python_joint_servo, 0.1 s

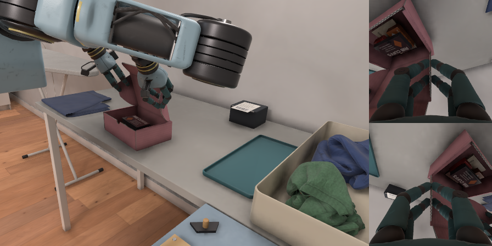R joints 70 52 -85 133 44 -76 -39, 447 -107 159, 52 16 -84, -50 85 -15, 0, tips 19 -5 131, 19 8 131, -19 7 131, -19 -6 131. L joints 67 57 -81 130 46 -70 -43, 467 126 159, 52 -19 -83, 48 87 10, 0, tips 19 6 131, 19 -7 132, -19 -6 131, -19 7 131. Torso joints 706. Base. Camera -97 -676 404, 70 60 -38, 67 -74 5
right.servo_j([1.225, 0.912, -1.484, 2.315, 0.766, -1.328, -0.687])
right.gripper.move(0.000)
right.move_thumb(0.019, -0.005, 0.131)
right.move_index(0.019, 0.008, 0.131)
right.move_middle(-0.019, 0.007, 0.131)
right.move_ring(-0.019, -0.006, 0.131)
left.servo_j([1.166, 0.991, -1.408, 2.275, 0.800, -1.228, -0.754])
left.gripper.move(0.000)
left.move_thumb(0.019, 0.006, 0.131)
left.move_index(0.019, -0.007, 0.132)
left.move_middle(-0.019, -0.006, 0.131)
left.move_ring(-0.019, 0.007, 0.131)
torso.move(0.706)
base.move(0.000, 0.000, 0.000)

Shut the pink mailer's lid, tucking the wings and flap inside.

right.servo_j([1.219, 0.890, -1.480, 2.314, 0.748, -1.360, -0.623])
right.move_thumb(0.019, 0.010, 0.123)
right.move_index(0.019, -0.015, 0.118)
right.move_middle(-0.019, -0.013, 0.119)
right.move_ring(-0.019, 0.016, 0.118)
left.servo_j([1.163, 0.979, -1.406, 2.278, 0.785, -1.251, -0.709])
left.move_thumb(0.019, -0.010, 0.124)
left.move_index(0.019, 0.017, 0.118)
left.move_middle(-0.019, 0.018, 0.118)
left.move_ring(-0.019, -0.013, 0.119)
